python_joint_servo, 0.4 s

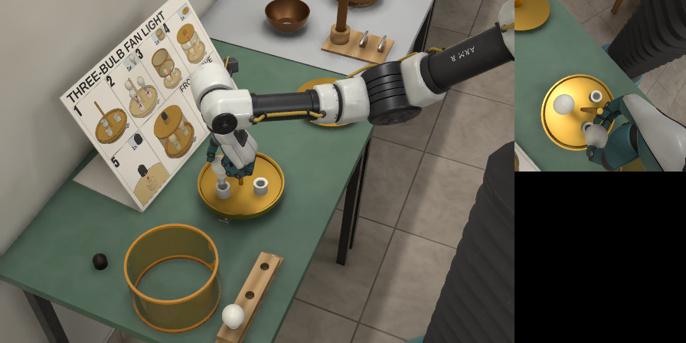R joints 25 32 71 31 -108 -151, 429 -505 126, 34 -32 -88, -70 53 -47, 33, tips 16 22 124, 24 69 125, 6 70 125, -10 43 56, -22 42 51. Torso joints 439. Base. Camera 731 347 1115, -27 -61 -75, -91 41 -1
arm.servo_j([0.444, 0.553, 1.239, 0.537, -1.883, -2.630])
arm.gripper.move(0.033)
arm.move_thumb(0.016, 0.022, 0.124)
arm.move_index(0.024, 0.069, 0.125)
arm.move_middle(0.006, 0.070, 0.125)
arm.move_ring(-0.010, 0.043, 0.056)
arm.move_little(-0.022, 0.042, 0.051)
torso.move(0.439)
base.move(0.000, 0.000, 0.000)

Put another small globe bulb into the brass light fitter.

arm.servo_j([0.438, 0.543, 1.217, 0.524, -1.850, -2.639])
arm.gripper.move(0.018)
arm.move_thumb(0.018, 0.045, 0.118)
arm.move_index(0.022, 0.059, 0.123)
arm.move_middle(0.006, 0.059, 0.121)
arm.move_little(-0.021, 0.042, 0.051)
